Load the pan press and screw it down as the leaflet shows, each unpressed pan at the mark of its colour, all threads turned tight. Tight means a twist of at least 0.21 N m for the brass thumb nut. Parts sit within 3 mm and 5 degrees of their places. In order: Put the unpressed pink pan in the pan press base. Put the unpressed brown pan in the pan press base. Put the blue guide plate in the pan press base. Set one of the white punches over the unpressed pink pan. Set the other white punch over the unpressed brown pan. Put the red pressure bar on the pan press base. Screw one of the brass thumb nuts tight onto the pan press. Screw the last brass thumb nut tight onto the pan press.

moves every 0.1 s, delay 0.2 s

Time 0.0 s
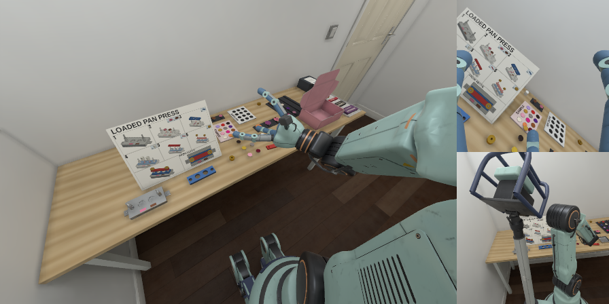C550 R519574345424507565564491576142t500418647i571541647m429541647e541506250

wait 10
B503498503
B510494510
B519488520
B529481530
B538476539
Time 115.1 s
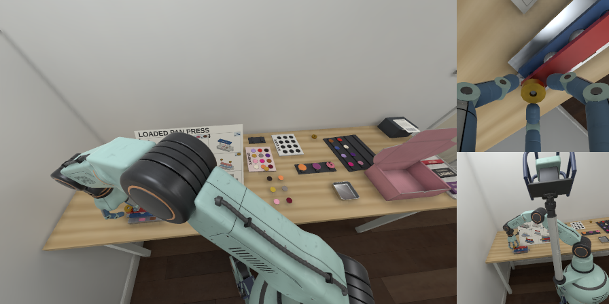C550 R403646303500600500557500418038t500473646i524514647m477514646e479548278

R500500500500469500500
R500500500500488500500
hold
hold
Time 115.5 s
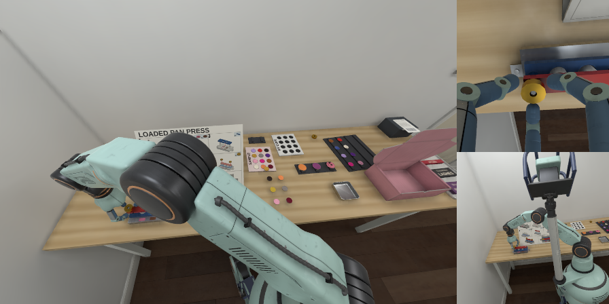C550 R403646303500600500589500454038t500473646i524514647m477514646e479548278

R500500500500502500500t500505500i496497500m504497500
R500501500500503500500m508495500
R500501500500503500500i496498500
R500500500500503500500t500505500i495498500m504498500
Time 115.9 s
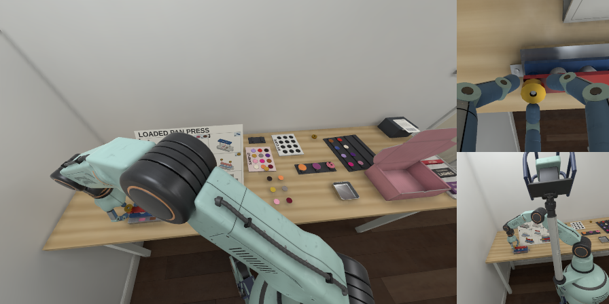C550 R403646302500600500587500451029t500477646i521511647m481511646e479548278

R500500500500503500500t500505500i495498500m499500500
R500500500500504500500t500501500i499500500m501499500
R500500500500506500500t500503498i494497497m507496497
R500500500500509500500t500506496i490494494m512493494
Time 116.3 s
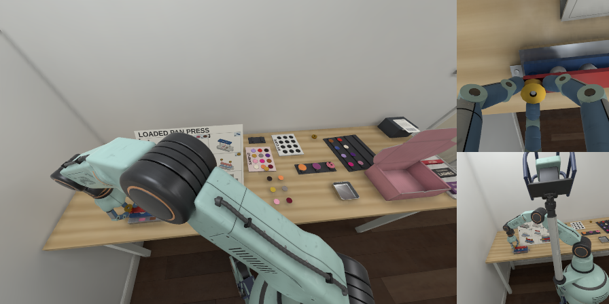C550 R403646302500600500585500447026t500480647i519511647m481511647e479548278

R500500500500521500500i490495495m511493495
R500500500499534500500
R500499500499543500500m509493496
R500499501500549500500
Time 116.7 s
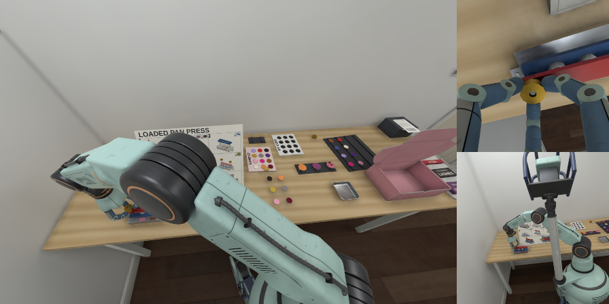C550 R403647302500600500558500419024t500480646i518510646m484510646e479548278

R500500500500551500500t500507497i490496495m510492494
R500500500500552500500t500508497i488495495m512491494
R500499500500552500500t500510496i487494494m513491493
R500499500500552500500
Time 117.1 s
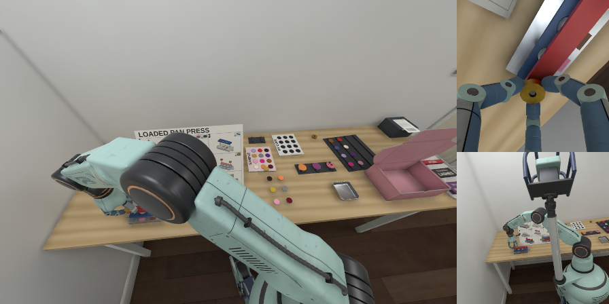C550 R403647302500600500495500400024t500480646i518510646m484510646e479548278

R500500500499552500500
R501500500499552500500
R501499500500552500500
R500499500500552500500
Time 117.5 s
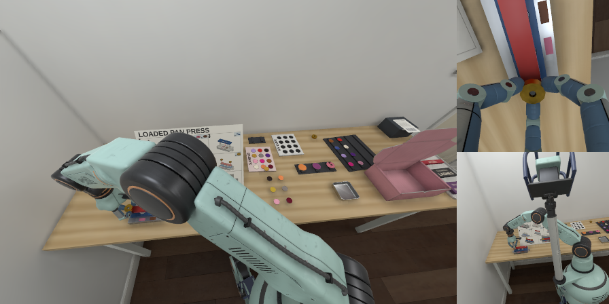C550 R403647302500600500420500440023t500480646i518510646m484510646e479548278

R500500500499552500500
R500500500499551500500
R500499500500551500500t500509496m512490493
R500499500500553500500
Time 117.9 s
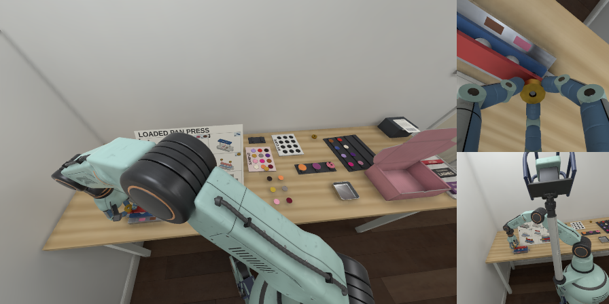C550 R403647303500600500401500513023t500480646i518510646m484510646e479548278

R500500500499552500500
R500500500499553500500
R500499499500552500500
R500499499500552500500
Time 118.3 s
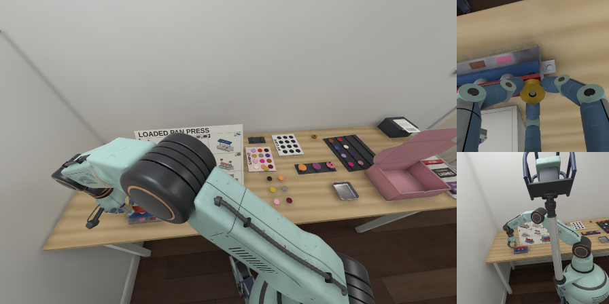C550 R403647303500600500431500573023t500480646i518510646m483510646e479548278

R500500499500551501500
R500500500500552501500
R500499500499552500500
R500500500499553500500
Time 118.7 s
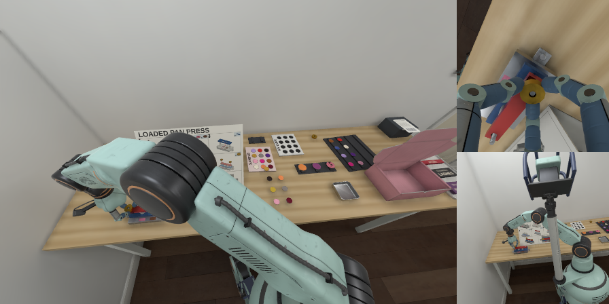C550 R403647303500600500512500599023t500480646i517510646m483510646e479548278

R500500499500552500500
R500499499500552500500
R499500500500552500500
R499500500500551500500
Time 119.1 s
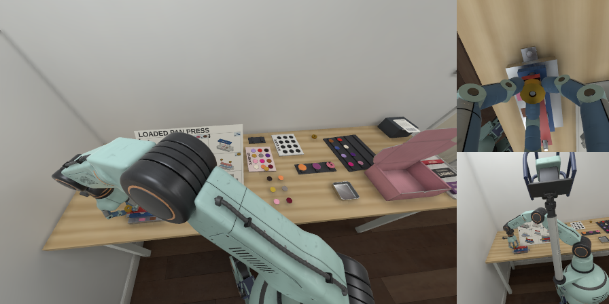C550 R404647302500600500573500569023t500480646i517510646m483510646e479548278

R499499500500551500500
R499500500500549500500
R500500500500530501500
R500499500500510501500
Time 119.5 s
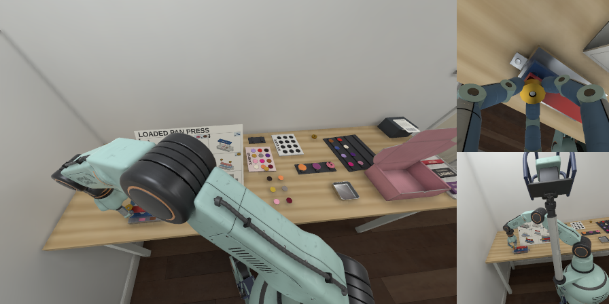C550 R403647302500600500600500495023t500480646i517510646m483510646e479548278

R499499500500502500500
hold
Ri488493494m512489492
R500500500500499500500t500507497i491495496m509492495
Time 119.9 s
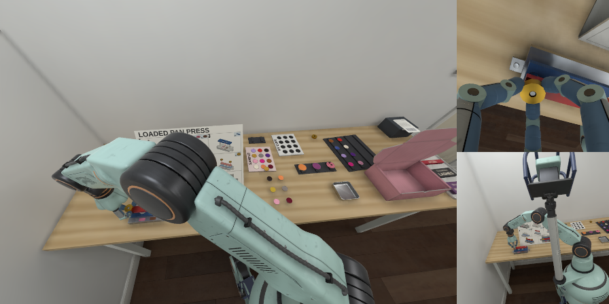C550 R403647302500600500600500490023t500480646i517510646m483510646e479548278

R500500500500497500500t500502499i497498499m503497499
R499499500500495500500t500499500i501501500m499501500
R499499500500494500500t500497500i503502500m497502500
R500500500500491500500t500495500i504502500m496503500
R500500500500482500500t500496500
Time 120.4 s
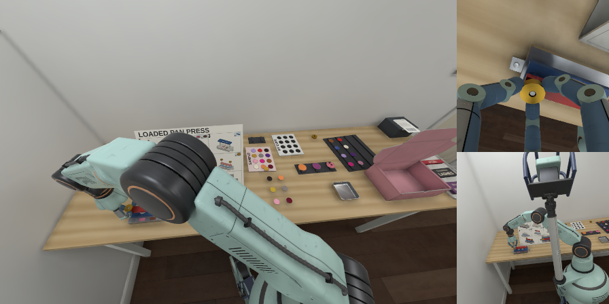C550 R403647302500600500600500495026t500479646i519511647m482510647e479548278

R500500500500470500500t500498500m497502500
R500500500500459500500t500499500m498501500
R500500500500452500500t500499501i501501500m498501500
R500500500501449500500
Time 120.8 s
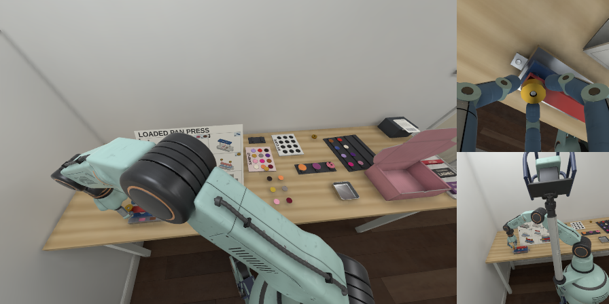C550 R403647302500600500595500530034t500475646i522513647m478513647e479548278

R500501500501447500500t500499501
R500500500500447500500t500499500i501500500
R500500501500447500500
R500500501500448500500
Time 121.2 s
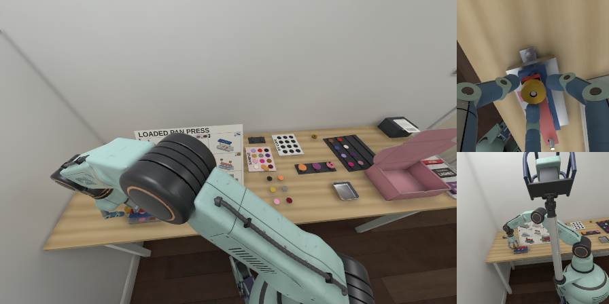C550 R403647302500600500548500588037t500474647i523513647m477514647e479548278

R501500500500448500500
R500500500500447500500
R500500500500446500500
R500500500500447500500
